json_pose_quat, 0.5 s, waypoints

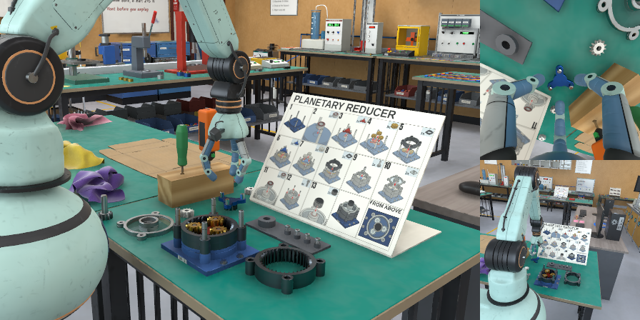R 468 49 96, -1 0 -100, -3 100 0, 54, tips 0 -36 147, 30 17 147, -31 17 147. Base. Camera -257 -825 452, 63 73 -27, 75 -66 0
{"arm": {"position": [0.468, 0.049, 0.096], "rotation": [0.005, 0.017, -1.000, 0.000], "gripper": 0.054, "thumb": [0.000, -0.036, 0.147], "index": [0.030, 0.017, 0.147], "middle": [-0.031, 0.017, 0.147]}, "base": [0.000, 0.000, 0.000]}

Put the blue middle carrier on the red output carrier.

{"arm": {"position": [0.486, 0.062, 0.034], "rotation": [0.002, 0.050, -0.999, 0.002], "gripper": 0.055, "index": [0.030, 0.018, 0.147], "middle": [-0.031, 0.018, 0.147]}}
